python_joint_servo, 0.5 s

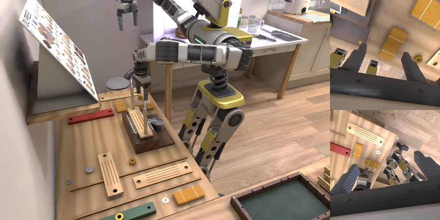R joints 151 66 -124 103 -63 108 -93, 360 -350 1192, 0 0 -100, -79 -61 0, 110. L joints 99 -4 -113 88 -79 67 -81, 373 -80 912, 0 0 -100, 20 -98 0, 70. Torso joints 438. Base. Camera 650 957 1539, -30 -77 -56, -94 35 2
right.servo_j([2.635, 1.153, -2.160, 1.801, -1.099, 1.882, -1.629])
right.gripper.move(0.110)
left.servo_j([1.729, -0.065, -1.975, 1.538, -1.384, 1.171, -1.409])
left.gripper.move(0.070)
torso.move(0.438)
base.move(0.000, 0.000, 0.000)

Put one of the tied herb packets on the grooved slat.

left.servo_j([1.602, -0.180, -2.005, 1.332, -1.428, 1.149, -1.691])
